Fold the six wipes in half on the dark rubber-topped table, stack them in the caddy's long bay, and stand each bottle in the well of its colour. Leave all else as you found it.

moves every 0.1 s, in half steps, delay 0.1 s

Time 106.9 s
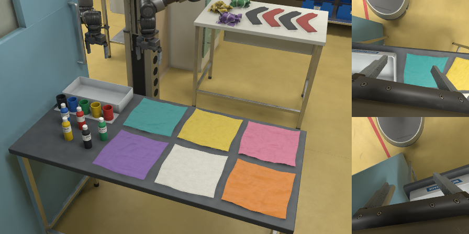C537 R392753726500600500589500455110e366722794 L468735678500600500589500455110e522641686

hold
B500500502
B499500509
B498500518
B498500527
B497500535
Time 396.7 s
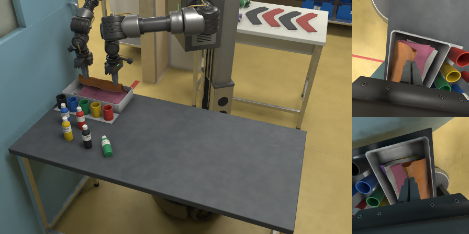C537 R384762677500600500533500594002e404657724 L425762662500600500467500406002e440661612

R493526476 L493526476
R492526478 L493526476
R490526478 L492526478
R491526476 L493526476
R491526476e516536473 L493526476
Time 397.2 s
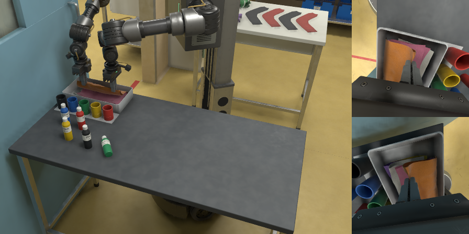C537 R382768671500600500533500594002e406662717 L423767657500600500467500406002e440664609

R491524474e518540473 L493524474
R491522474e519534467 L493522474
R491520474 L491520474
R491516476 L491518474
R492514478 L493514476
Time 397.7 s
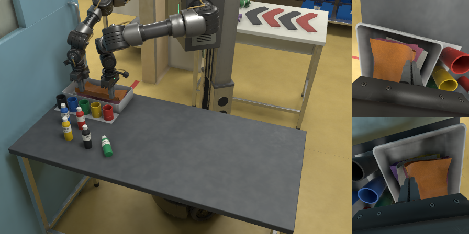C537 R380773665500600500533500594002e411670708 L421773650500600500467500406002e441668605

R492510480 L494510480
R493508482e522526472 L495508483
R494506487 L496506487
R498504491 L498504489
hold
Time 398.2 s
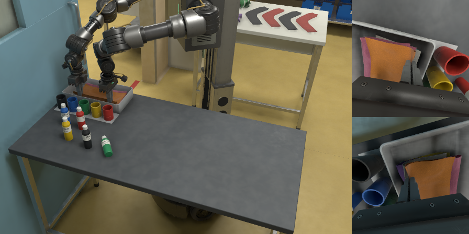C537 R378776660500600500533500594002e416676701 L419776646500600500467500406002e442670603

R498500498
hold
hold
hold
R500500502500500500514 L500500500500502500514
hold
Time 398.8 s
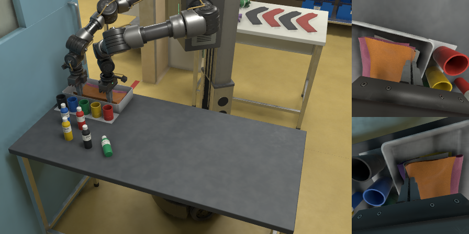C537 R378776660500600500533500594002e417677699 L419776645500600500467500406002e442670602

R500500500
hold
hold
hold
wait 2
R500494500 L500494500e500490498
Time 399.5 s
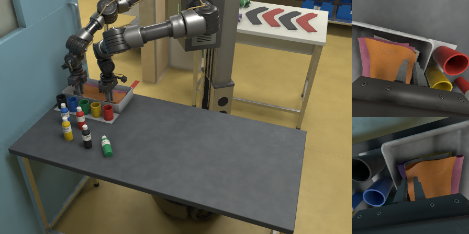C537 R378776660500600500533500594016e417677699 L419776645500600500466500406016e442670602

R500482498 L500482498e499480496
R498466498500500500530 L500466498500500500530e497470493
R500454498 L501454496e499466485
R500444498 L498444498e498456487
R502440500 L500442498
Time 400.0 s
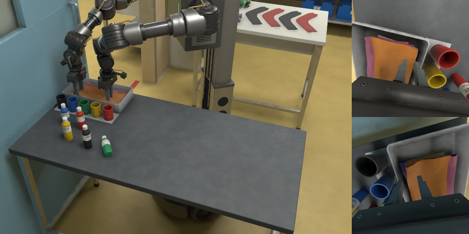C537 R378769660499600500533500594042e415672701 L419769645500600500466500406026e442665601

R503440505 L500440498
R508444510 L501444496
R511446516 L501446494
R516448522 L502448492500500498500
R520448524 L502448488
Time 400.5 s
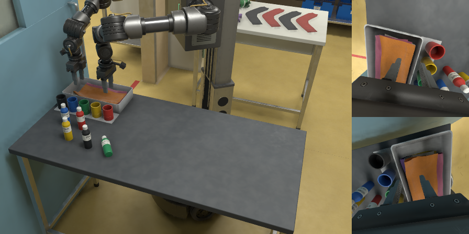C537 R379755662499600500533500594046e410660708 L419755644500600500466500406046e442654598

R523450527498500498500 L503452484
R524456525 L505456485
R520466522 L505466487e507468487
R513480515 L502478490
hold
